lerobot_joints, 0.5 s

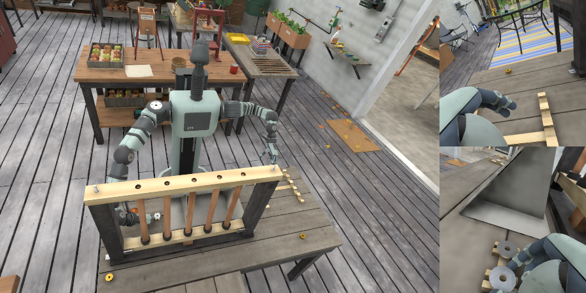R joints 80 36 22 43 -43 -72 -59, 459 -299 655, -47 15 -87, 29 96 1, 16, tips 13 21 104, 13 61 105, 5 37 58, -8 34 51. L joints 123 135 76 136 67 4 -54, 302 402 821, 21 -45 -87, -91 -42 0, 74, tips 13 4 105, 20 -82 105, 5 -83 105, -8 -34 56. Torso joints 611. Base. Camera 1131 -265 1814, -67 29 -68, 26 95 15
{"right_j1.pos": 80.4, "right_j2.pos": 36.1, "right_j3.pos": 21.5, "right_j4.pos": 42.8, "right_j5.pos": -43.2, "right_j6.pos": -71.6, "right_j7.pos": -59.2, "right_grip.pos": 19, "right_thumb_x.pos": 12.8, "right_thumb_y.pos": 20.7, "right_thumb_z.pos": 104.0, "right_index_x.pos": 12.9, "right_index_y.pos": 61.3, "right_index_z.pos": 105.0, "right_middle_x.pos": 5.2, "right_middle_y.pos": 36.7, "right_middle_z.pos": 57.9, "right_ring_x.pos": -8.3, "right_ring_y.pos": 34.4, "right_ring_z.pos": 51.4, "left_j1.pos": 122.8, "left_j2.pos": 135.2, "left_j3.pos": 76.3, "left_j4.pos": 136.2, "left_j5.pos": 67.5, "left_j6.pos": 3.6, "left_j7.pos": -54.3, "left_grip.pos": 91, "left_thumb_x.pos": 12.5, "left_thumb_y.pos": 3.8, "left_thumb_z.pos": 104.5, "left_index_x.pos": 20.0, "left_index_y.pos": -81.9, "left_index_z.pos": 105.3, "left_middle_x.pos": 4.9, "left_middle_y.pos": -82.7, "left_middle_z.pos": 105.4, "left_ring_x.pos": -8.2, "left_ring_y.pos": -33.7, "left_ring_z.pos": 55.5, "t1.pos": 610.7, "forward.pos": 0.0, "left.pos": 0.0, "turn_left.pos": 0.0}

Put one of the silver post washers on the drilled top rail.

{"right_j1.pos": 92.8, "right_j2.pos": 38.2, "right_j3.pos": 11.7, "right_j4.pos": 54.2, "right_j5.pos": -46.6, "right_j6.pos": -66.7, "right_j7.pos": -54.0, "right_grip.pos": 1, "right_thumb_x.pos": 12.7, "right_thumb_y.pos": 23.4, "right_thumb_z.pos": 104.1, "right_index_x.pos": 13.3, "right_index_y.pos": 56.8, "right_index_z.pos": 104.5, "right_middle_x.pos": 5.2, "right_middle_y.pos": 36.7, "right_middle_z.pos": 58.0, "right_ring_x.pos": -8.3, "right_ring_y.pos": 34.2, "right_ring_z.pos": 51.6, "left_j1.pos": 122.8, "left_j2.pos": 135.3, "left_j3.pos": 76.3, "left_j4.pos": 136.3, "left_j5.pos": 67.5, "left_j6.pos": 3.6, "left_j7.pos": -54.3, "left_grip.pos": 92, "left_thumb_x.pos": 12.5, "left_thumb_y.pos": 4.1, "left_thumb_z.pos": 104.4, "left_index_x.pos": 20.0, "left_index_y.pos": -82.5, "left_index_z.pos": 105.3, "left_middle_x.pos": 4.8, "left_middle_y.pos": -82.9, "left_middle_z.pos": 105.3, "left_ring_x.pos": -8.2, "left_ring_y.pos": -33.7, "left_ring_z.pos": 55.6, "t1.pos": 610.7, "forward.pos": 0.0, "left.pos": -0.1, "turn_left.pos": 0.0}
